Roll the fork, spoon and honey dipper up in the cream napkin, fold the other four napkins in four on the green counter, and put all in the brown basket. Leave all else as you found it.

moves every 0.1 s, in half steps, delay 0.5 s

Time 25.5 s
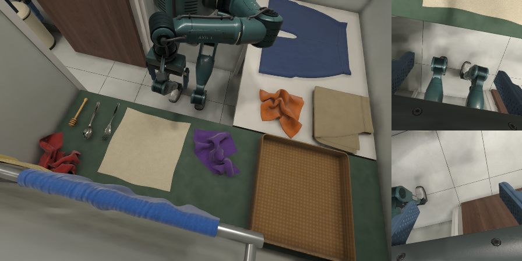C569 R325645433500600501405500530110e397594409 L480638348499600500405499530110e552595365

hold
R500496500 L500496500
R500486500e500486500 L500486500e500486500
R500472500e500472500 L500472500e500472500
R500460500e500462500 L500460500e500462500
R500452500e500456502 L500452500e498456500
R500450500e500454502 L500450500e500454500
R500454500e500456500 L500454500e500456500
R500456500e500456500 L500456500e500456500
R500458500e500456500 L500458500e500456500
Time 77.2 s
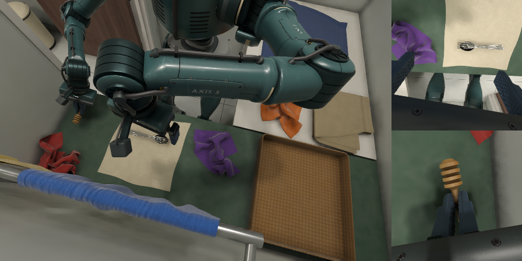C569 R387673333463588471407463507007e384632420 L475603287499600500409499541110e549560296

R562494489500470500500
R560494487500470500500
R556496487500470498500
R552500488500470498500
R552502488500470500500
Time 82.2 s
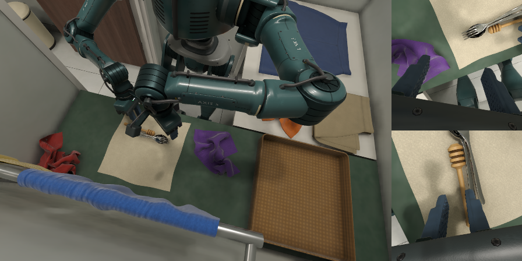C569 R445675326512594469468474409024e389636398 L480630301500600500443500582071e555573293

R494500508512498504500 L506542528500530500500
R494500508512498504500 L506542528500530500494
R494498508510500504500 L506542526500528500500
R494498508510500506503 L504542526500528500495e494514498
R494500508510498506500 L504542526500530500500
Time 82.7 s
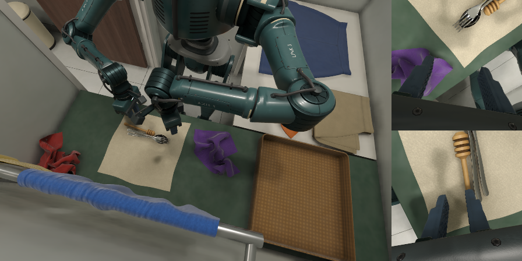C569 R443674329508597479470482406028e389635395 L482642309500600500467500595056e555579292

R494500508510498504500 L504542522500530500495
R494500510510500504500 L504542520502530500500
R494500510512500504503 L502542518502530500495
R496500508512498504500 L502544518500528500500
R496500508510498504500 L500544514500526500500
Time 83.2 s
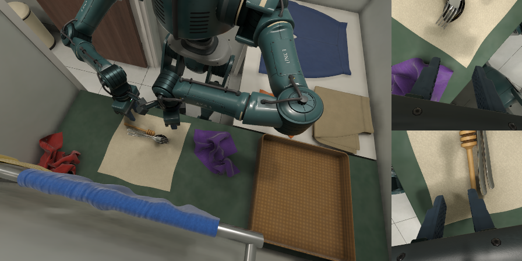C569 R441674331504599489472490404031e390634392 L483654316500600499495501600045e553585292

R496504508 L500544512500518500500
R496510510504500502500 L500544510500510502500
R498520510 L500546510
R498526508500500500500 L498546508500500500500
R498530508 L498542508e482518504
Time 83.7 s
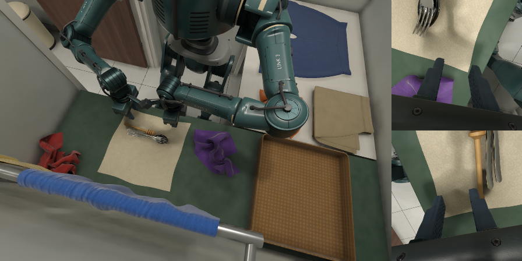C569 R440674333501600499473499404034e391633389 L484666321501600500522500598035e550591292

R500528506 L496534506e490514502
R500520506 L498526504e494512502
R500514502 L500518502e496510502
R500508502 L500510500
hold
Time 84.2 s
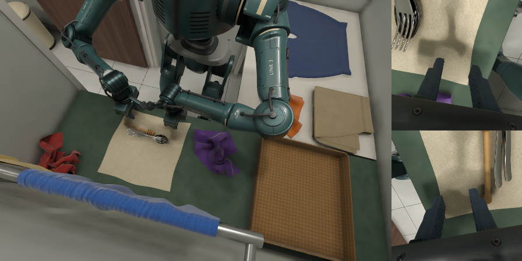C569 R439679336500600500473500404034e391634392 L484678324500600500526500596035e547598293

L500500500
hold
hold
R500502500 L500502500
R500506500 L498506498
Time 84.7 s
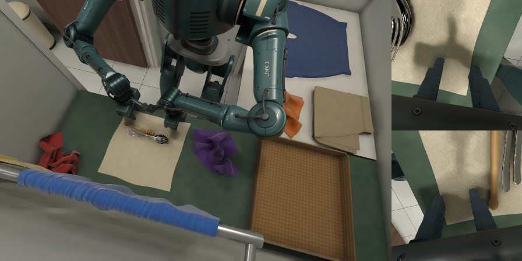C569 R439683337500600500473500404034e391635393 L483683324500600500526500597035e546600293

R498510498 L498510498
R498512498 L500512498
R500512498 L500512498
R500510500 L498510498
R500508500 L498508500
R498506500 L498506500
hold
L500500500
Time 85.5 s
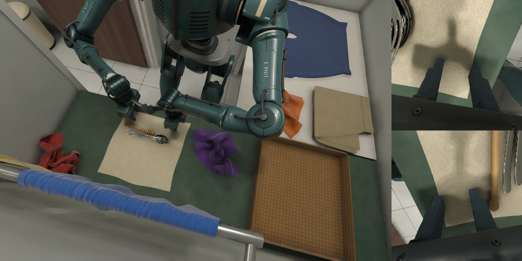C569 R439685336500600500473500404034e391636393 L483685324500600500526500597035e546602293

hold
hold
hold
R500502500 L500502500
R500504500 L500504500
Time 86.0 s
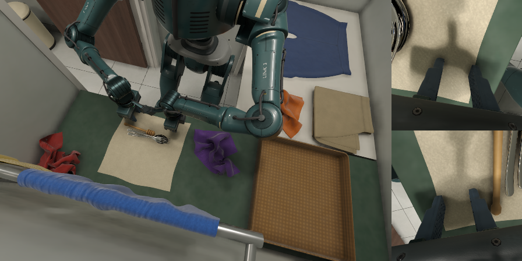C569 R439687336500600500473500404034e391636394 L483687324500600500526500597035e545603294

R500506500 L500506500
R502506498 L500506500500500500497
R502506498
R500506500
hold
R500506500500500500494 L500504500500500500494
hold
R498504498500500500492 L500504498500500500494
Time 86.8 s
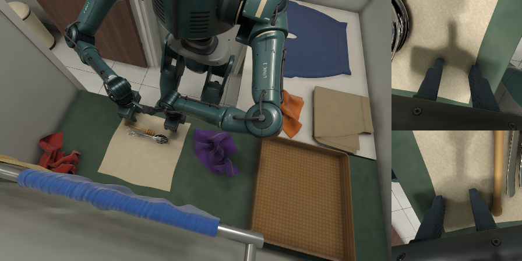C569 R439688336500600500473500404034e392636394 L483687323500600500526500597032e545603294

R498504496 L500506496
R498504494500500500495 L500506494500500500494
R498504494 L500504494
R498504494498500500494 L500504494500500498494
R496504494
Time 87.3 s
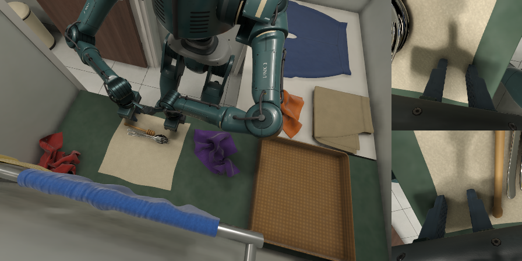C569 R439688336500600500474500404024e392636394 L483687324500600500526500597022e545603294

R496504494500500500495 L500506494500500500495
R496504494500502502495 L498506494500500500495
R498504494 L500504494
R496504494500500500500 L500506494
R496504494 L500506494
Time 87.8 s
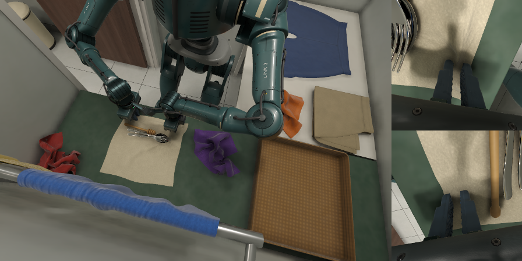C569 R439688335500600500474500403011e392636393 L482687322500600500526500596011e545603293

L500506494500500500490
R498504496 L500504494
hold
hold
L502506498
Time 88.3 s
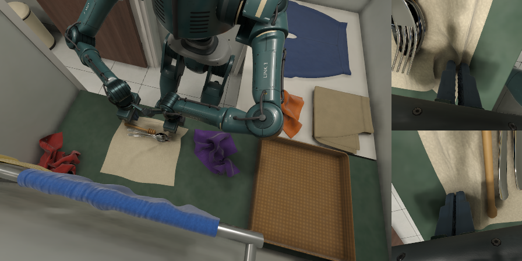C569 R438688334500600500474500404001e392636392 L482687321500600500526500596006e546603293

R498506498
hold
hold
R496500498 L502500496
R496494498 L502496496
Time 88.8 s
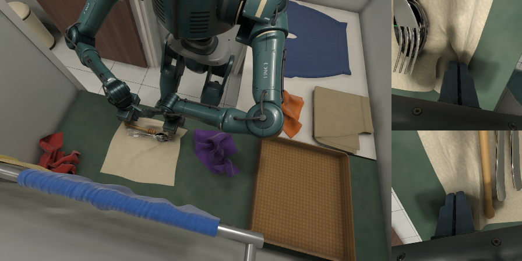C569 R438688334500600500474500404001e392636392 L482687321499600500526500596001e546602293

R496486496 L500488496500500498500
R498480498 L500480498
R500478498500500500495 L500476496
R498478498 L500478496
R498478496 L500480498
R498482496 L500484498
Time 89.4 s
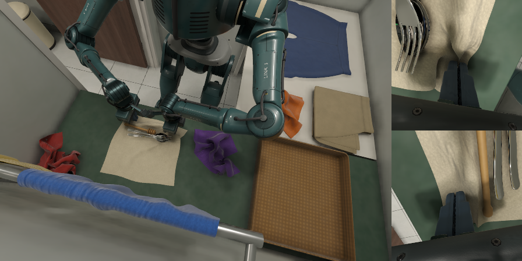C569 R438686333500600500473500404001e392636392 L482686320500600500526500596001e546602293

R500488498 L500488498
R500492498 L500492498
hold
R500498500 L500498500
hold
